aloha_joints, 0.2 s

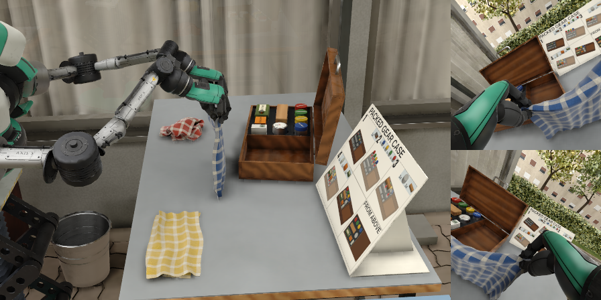R joints 92 12 -68 76 37 -76 63, 665 50 1082, 26 15 -95, 96 -2 26, 0, tips 14 37 126, 23 48 125, 7 48 125, -10 43 56, -22 42 51. L joints 80 55 -59 90 56 -59 39, 669 271 1033, 25 -13 -96, -97 -4 -24, 0, tips 14 -39 125, 25 -48 125, 6 -49 125, -10 -43 56, -22 -42 51. Torso joints 234. Base. Camera 621 -1340 1702, 4 89 -46, 100 -6 -3
[1.398, 0.959, -1.033, 1.577, 0.985, -1.035, 0.675, 0.00, 0.014, -0.039, 0.125, 0.025, -0.048, 0.125, 0.006, -0.049, 0.125, -0.010, -0.043, 0.056, -0.022, -0.042, 0.051, 1.614, 0.201, -1.179, 1.333, 0.654, -1.327, 1.098, 0.00, 0.014, 0.037, 0.126, 0.023, 0.048, 0.125, 0.007, 0.048, 0.125, -0.010, 0.043, 0.056, -0.022, 0.042, 0.051, 0.234, 0.000, 0.000, 0.000]

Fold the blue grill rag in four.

[1.368, 0.996, -1.031, 1.632, 0.974, -1.024, 0.705, 0.01, 0.017, -0.056, 0.119, 0.022, -0.040, 0.122, 0.005, -0.042, 0.122, -0.010, -0.044, 0.056, -0.021, -0.042, 0.051, 1.592, 0.226, -1.184, 1.396, 0.639, -1.346, 1.129, 0.00, 0.017, 0.057, 0.119, 0.021, 0.040, 0.122, 0.006, 0.040, 0.122, -0.010, 0.043, 0.056, -0.021, 0.042, 0.051, 0.234, 0.000, 0.000, 0.000]
